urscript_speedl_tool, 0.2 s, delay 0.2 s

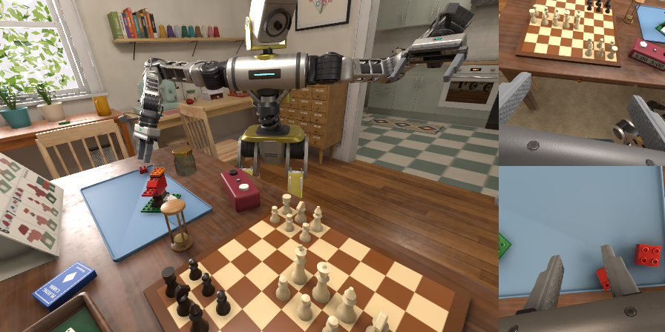R -423 326 796, -25 92 -29, -75 0 67, 44. L 438 76 637, -62 61 -49, -59 4 81, 110. Base. Camera 428, -3 43 90, 100 6 0

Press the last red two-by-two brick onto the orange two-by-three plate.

speedl(in_tool([-0.045, 0.181, 0.078, -0.21, -0.03, 0.53]), a=5) # right
rq_move(154) # right
speedl(in_tool([0.000, 0.000, 0.000, 0.00, 0.00, 0.00]), a=5) # left
rq_move(0) # left
set_base([0.000, 0.000, 0.00])
